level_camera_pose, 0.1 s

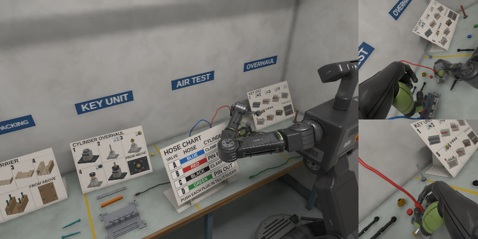R 362 982 1385, -70 49 51, 57 -4 82, 1, tips 19 35 106, 20 57 107, 6 45 62, -10 43 55, -22 42 51. L 320 794 1220, -6 98 19, -24 17 -96, 12, tips 17 -28 106, 17 -67 108, 6 -43 74, -10 -40 66, -21 -39 60. Base. Camera 1055, -2 52 85, 100 5 0
R590746596430549551557496582001t500500500i500500500m500500500r500500500l500500500 L580699555494598519476517404012t500500500i500500500m500500500r500500500l500500500 B500500500

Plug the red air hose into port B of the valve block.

R591746595430549551557497582000t502513494i501488493 Lt500499500
